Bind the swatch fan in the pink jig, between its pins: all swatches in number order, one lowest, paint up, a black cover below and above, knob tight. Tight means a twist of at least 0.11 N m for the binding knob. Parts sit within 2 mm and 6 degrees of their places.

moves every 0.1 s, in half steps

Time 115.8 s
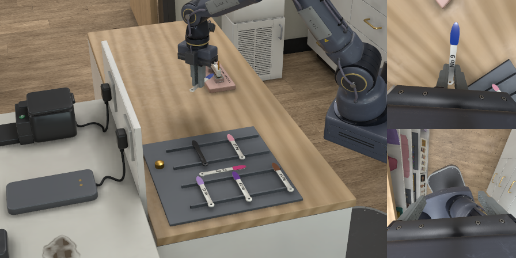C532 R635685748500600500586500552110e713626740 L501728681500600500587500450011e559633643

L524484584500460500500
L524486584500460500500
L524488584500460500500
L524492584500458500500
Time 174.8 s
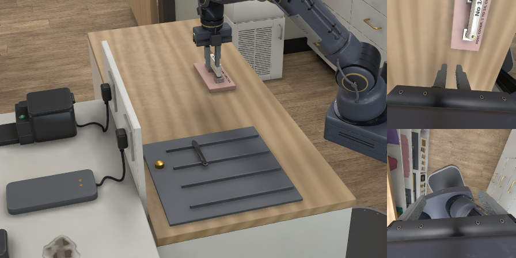C532 R635685748500600499586500552110e713626740 L511725703500600500596500527018e554638644

L492512384
L491514381
L491514383
L491514383
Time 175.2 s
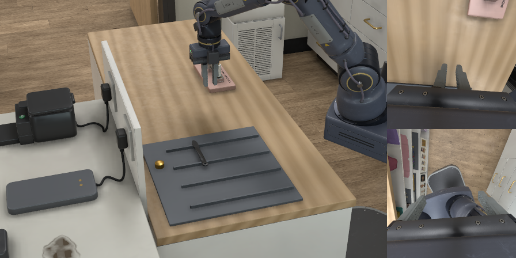C532 R635685748500600500586500552110e713626740 L509729677500600500596500527018e561634632

L491512385
L491512383
L491512383e524496463
L491512383
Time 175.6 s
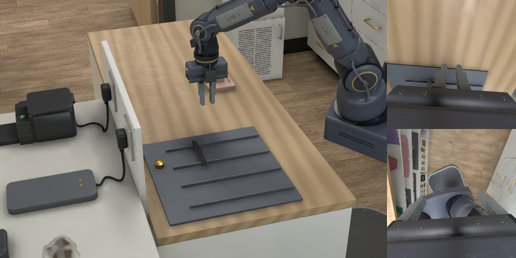C532 R635685748500600500586500552110e713626740 L506731653500600500596500527018e566632625

L491514383
L490514387
L491514385
L491514383
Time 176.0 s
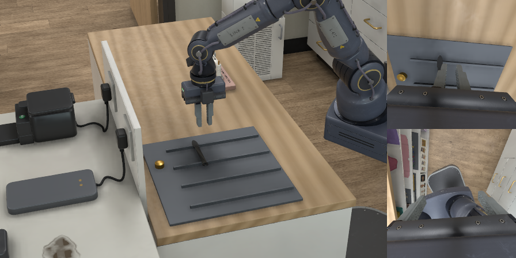C532 R635685748500600500586500552110e713626740 L504734632500600500596500527018e568632619

L490516389
L492522397
L495530430
L499536463
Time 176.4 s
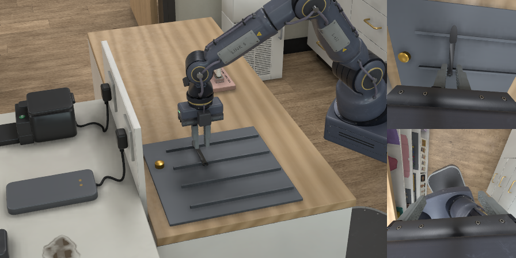C532 R635685748500600500586500552110e713626740 L502740611500600500596500527018e566636614

L500524491
L501508498
hold
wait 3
L503498504
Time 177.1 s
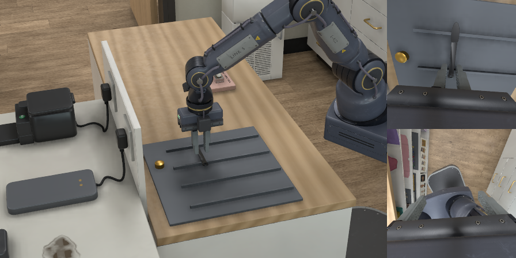C532 R635685748500600500586500552110e713626740 L502742611500600500596500527018e565637614

hold
hold
hold
L503510499502502501500
L503520499
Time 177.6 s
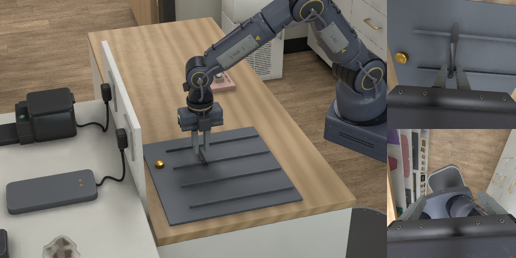C532 R635685748500600500586500552110e713626740 L502742611500600500596500527018e565638614

L504526502
L502522501
L502512501
hold
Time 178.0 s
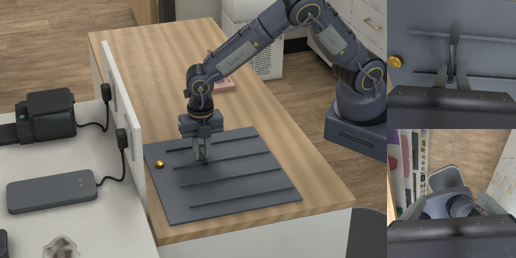C532 R635685748500600500586500552110e713626740 L502748611500600501596500526018e563639613

hold
L502498501499500502490
hold
hold
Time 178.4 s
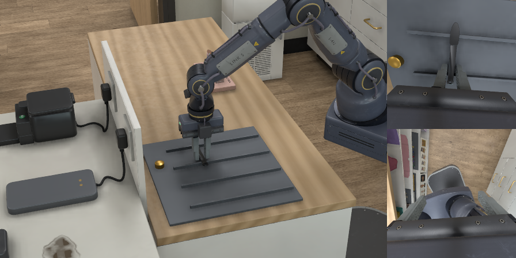C532 R635685748500600500586500552110e713626740 L502748611499600500596501526018e563639613

L503498499
hold
hold
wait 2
L503474504
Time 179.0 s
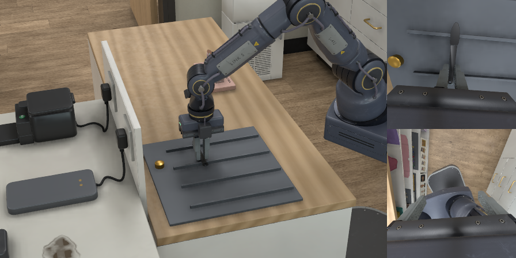C532 R635685748500600500586500552110e713626740 L502748611499600500596501526011e563639613

L503452513
L504444545500500500500
L509452579
L511462605
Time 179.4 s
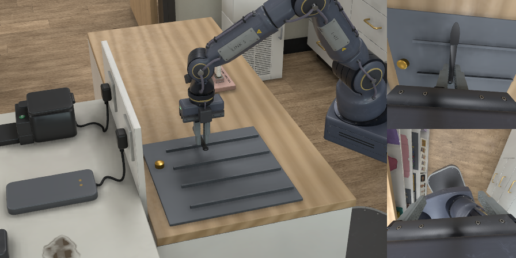C532 R635685748500600500586500552110e713626740 L503738620499600500596501526011e567634617

L514474608
L514478613
L513478615
L513478615e490500520
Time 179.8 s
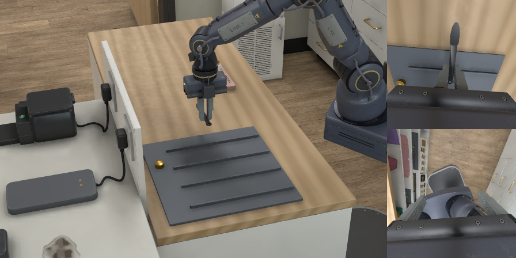C532 R635685748500600500586500552110e713626740 L505734639499600500596501526011e568631622

L511480614
L511480614
L512478616500498500500
L513480615
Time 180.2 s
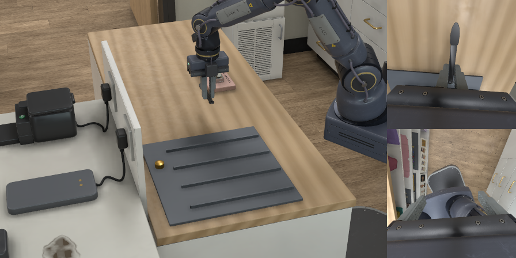C532 R635685748500600500586500552110e713626740 L508729666500600500596500527011e564632627

L512482612
L512484616
L513486615
L513488615
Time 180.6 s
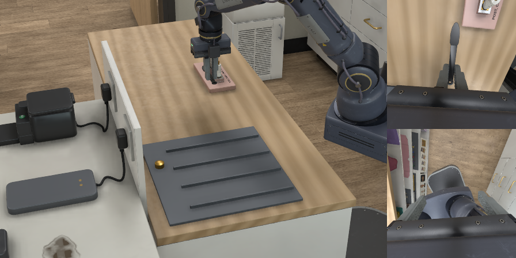C532 R635685748500600500586500552110e713626740 L510726689500600500596500528011e558635636

L512490616
L513494615
L512498612e465532568
L513498610
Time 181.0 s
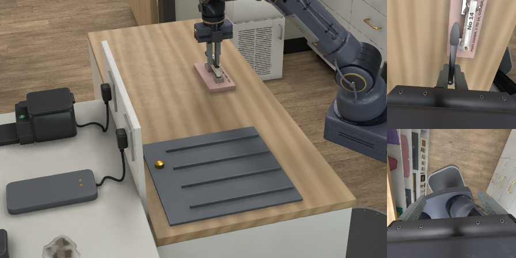C532 R635685748500600500586500552110e713626740 L512725710500600500596500527011e551640650

L512500603
L510508577
L505518547
L502514517
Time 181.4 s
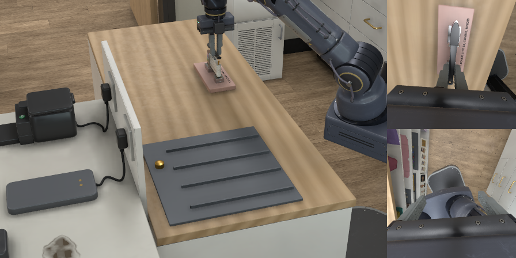C532 R635685749500600500586500552110e713626740 L514727729500600500596500528011e548646662

L503506504
hold
hold
hold
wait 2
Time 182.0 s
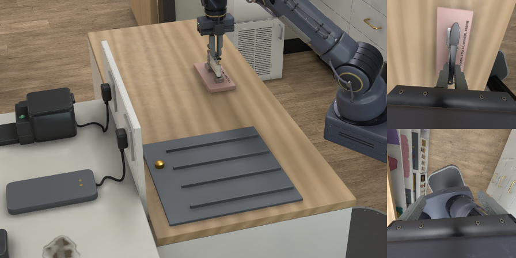C532 R635685748500600500586500552110e713626740 L515728730500600500596500527011e547646663

L501498498
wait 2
L499502497
L499506497500498500500
L500508500
L502510501
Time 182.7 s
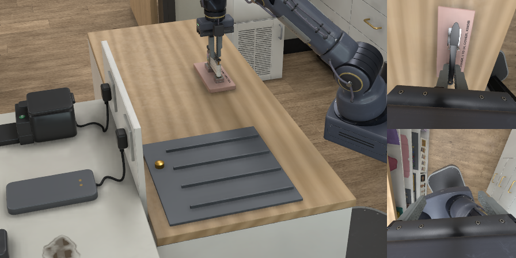C532 R635685748500600500586500552110e713626740 L514729730500600500596500528011e547646663

L503514499
L501518498500500500507
L501514498
hold
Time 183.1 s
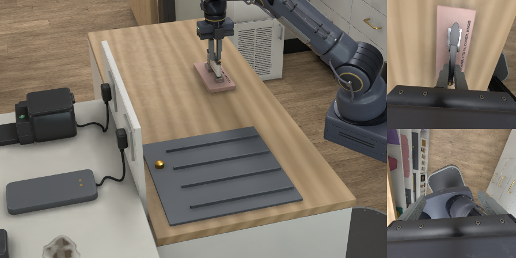C532 R635685748500600500586500552110e713626740 L514732730500600500596500528011e546647663

hold
hold
hold
hold
hold
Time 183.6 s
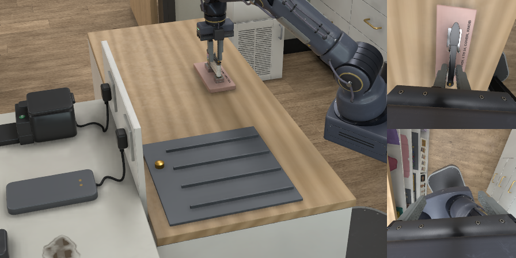C532 R635685748500600500586500552110e713626740 L514732730500600500596500528018e546648663

L501494498496500500500
L504490497490500497490
hold
hold
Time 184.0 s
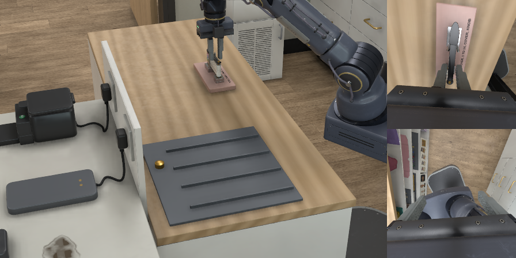C532 R635685748500600500586500552110e713626740 L514731730501600496596500528018e546648665

L501498498
hold
hold
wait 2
L501494498504500502500
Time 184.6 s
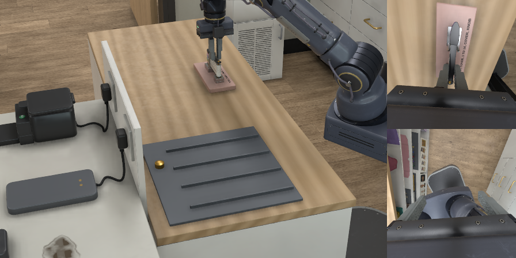C532 R635685748500600500586500552110e713626740 L514731730501600496596500528011e546648665

L501492498510502503500
L501498498
L501508498504500502507
L502510501502500501500
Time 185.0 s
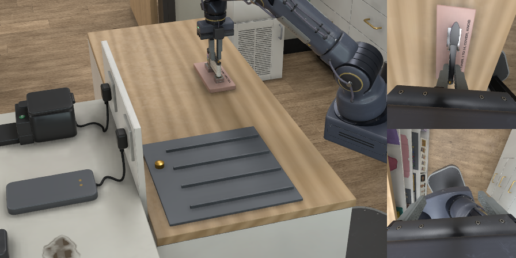C532 R635685748500600500586500552110e713626740 L514732730500600500596500528011e547647663

hold
L501498498
hold
hold
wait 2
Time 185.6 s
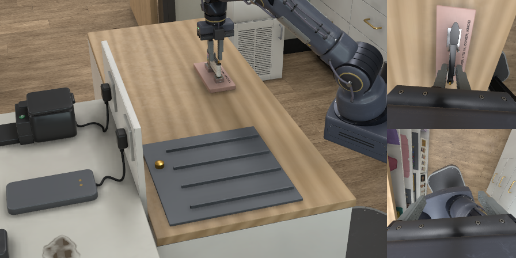C532 R635685748500600500586500552110e713626740 L514732730500600501596500528018e547647663

L499476493
L496456482500498500519
L487454451500486500500
L478470417500472500500
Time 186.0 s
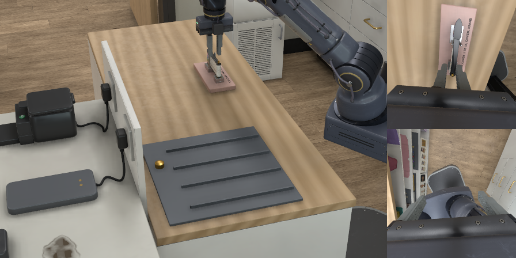C532 R635685748500600499586500552110e713626740 L513726726500600501595500531018e549644659

L469488394500462500500
L466500391500460500500
L465508388498460499500e513486439
L466510386498460499500
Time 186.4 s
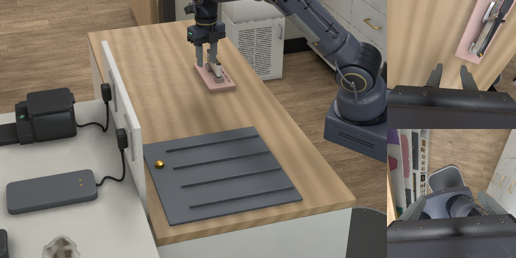C532 R635685748500600499586500552110e713626740 L506725704499600500583500555037e552639646

L466512386500460500500
L467510389500460500500
L469512390500460500500
L466512386500458500500
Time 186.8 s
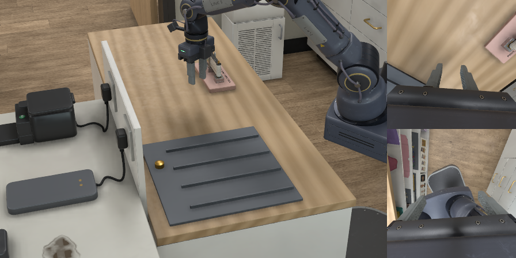C532 R635685748500600500586500552110e713626740 L499728681500600500564500577037e555637637

L467512389500460500500
L467510389500460500500
L468510391500460500500
L468512391500460500500
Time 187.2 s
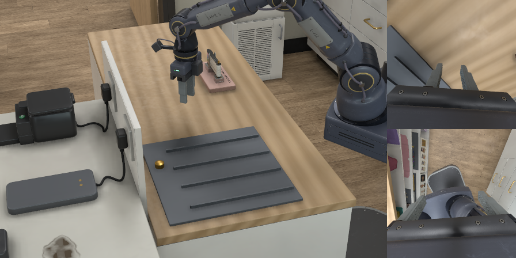C532 R635685748500600500586500552110e713626740 L491730659500600501540499592037e556637631

L467512389498460499500
L466512386497460501500
L468510391499460502500e487524469
L469512390500460500500e483528467
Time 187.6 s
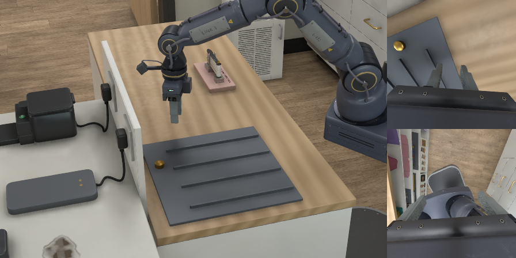C532 R635685748500600500586500552110e713626740 L484733636500600500512500599037e554641625

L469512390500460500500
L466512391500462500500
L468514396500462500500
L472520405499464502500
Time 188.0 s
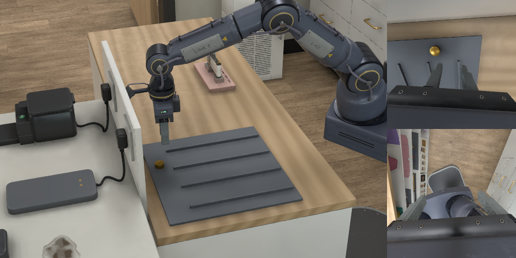C532 R635685748500600500586500552110e713626740 L477736614501600501484499599037e549649620

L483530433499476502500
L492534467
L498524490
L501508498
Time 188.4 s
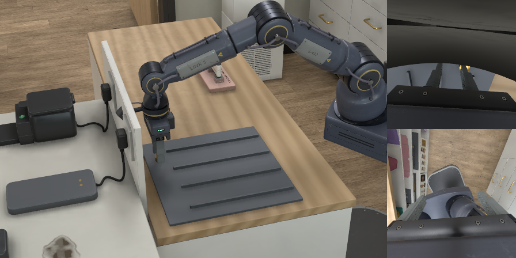C532 R635685748500600500586500552110e713626740 L474742604500600501473500596037e545655617

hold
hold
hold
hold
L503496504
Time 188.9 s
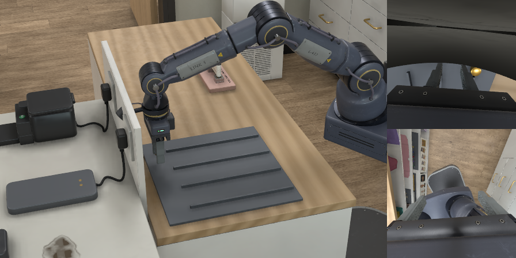C532 R635685748500600500586500552110e713626740 L474742604500600500474500596037e546655617

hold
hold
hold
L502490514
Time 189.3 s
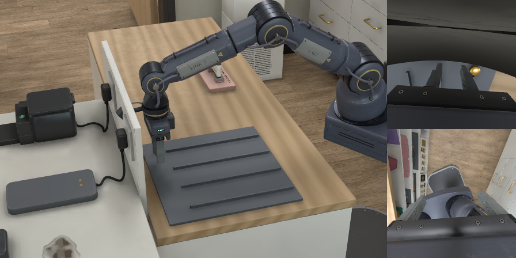C532 R635685748500600500586500552110e713626740 L474742605500600500474500596037e546655617

L501482532
L499484555
L497494571
L498506562
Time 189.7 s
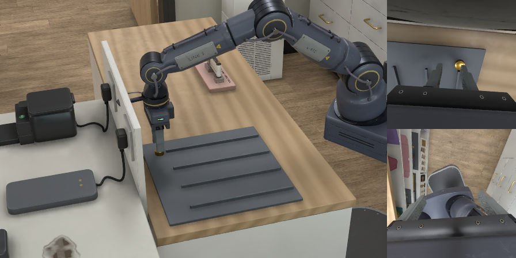C532 R635685748500600500586500552110e713626740 L473740616500600500474500597037e546652621

L500512543
L502510517
hold
hold
L502498501
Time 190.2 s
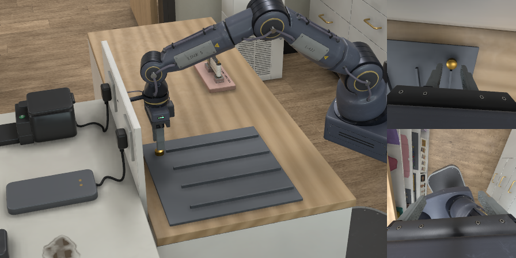C532 R635685748500600500586500552110e713626740 L473742620500600500474500596037e545652623

L502500501
L502512501
L503526499500498500500
L503532499
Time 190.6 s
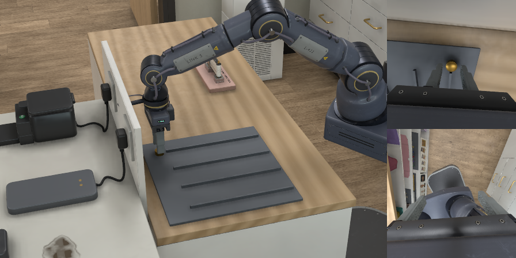C532 R635685748500600500586500552110e713626740 L473745620500600500473500596037e544654623

L502526501
L502514501
hold
L503498499
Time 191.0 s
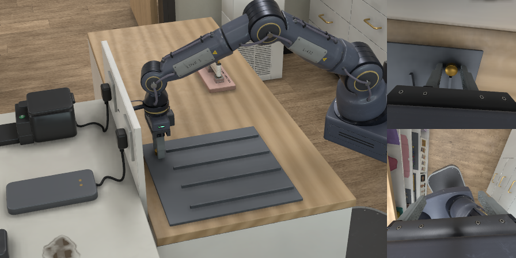C532 R635685748500600500586500552110e713626740 L473749620500600500473500596037e543655623

L503496499500500500478
hold
hold
hold
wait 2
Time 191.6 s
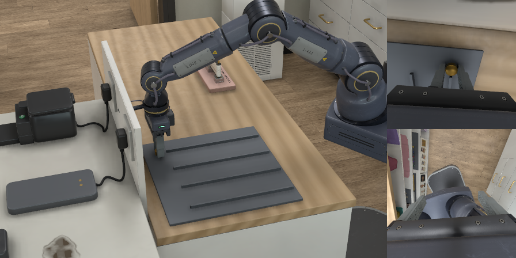C532 R635685748500600500586500552110e713626740 L473749620500600500473500596025e543655623

hold
hold
L503476504
L506454510
L517442536499490502500
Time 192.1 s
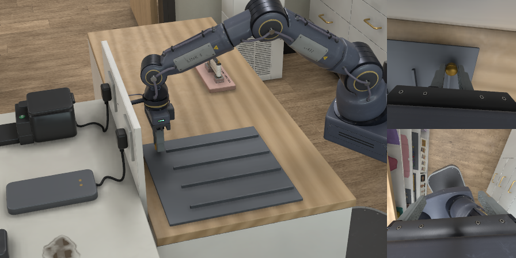C532 R635685748500600500586500552110e713626740 L473745621500600500473500596025e544653623

L531446563500478500500
L538456584500470500500
L542466593500466500500e529458531
L545474597500466500500e527464530
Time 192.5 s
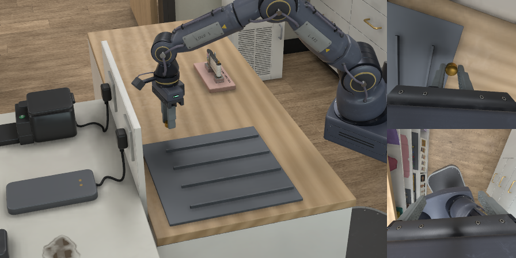C532 R635685748500600500586500552110e713626740 L480736636500600500455500589025e550644629

L545474600500464500500e525466531
L545472600501464498500
L543474596501464498500
L543474596500464500500
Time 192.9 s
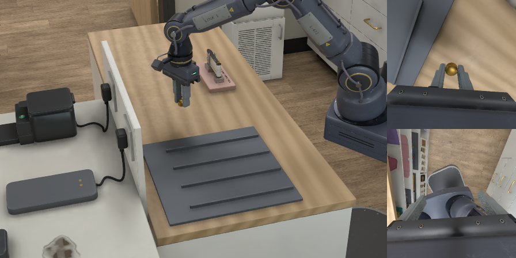C532 R635685748500600500586500552110e713626740 L490731659500600500432500573025e555637636

L543476596500464500500
L544476599500464500500
L544478599500464500500
L545480602500464500500
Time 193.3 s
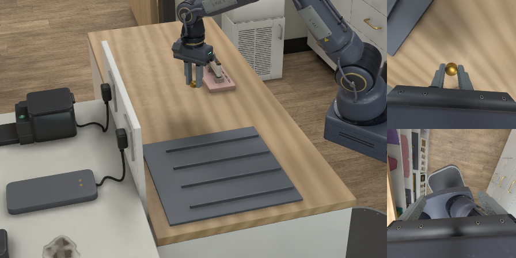C532 R635685748500600500586500552110e713626740 L498726679500600500416500554025e559633643

L545484602502464501500
L544488599502464501500
L545490600500464500500
L545494602500464500500
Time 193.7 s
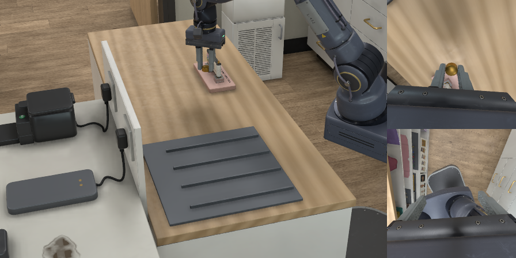C532 R635685748500600500586500552110e713626740 L507724700500600499405500531025e561632652

L543498601500464500500e499508549
L541498595502464501500
L538500584502468501500
L530508565502478501500
